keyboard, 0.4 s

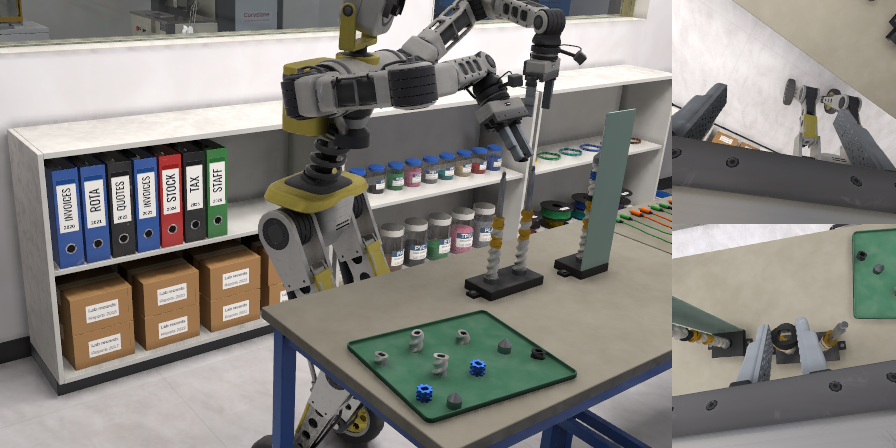R 414 438 1603, 45 75 -49, -74 0 -67, 25. L 521 408 1929, 0 100 0, -56 0 -83, 110. Base. Camera 741, 2 36 93, 100 -4 0

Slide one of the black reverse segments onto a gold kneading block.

R> d23 f9 w5 x25
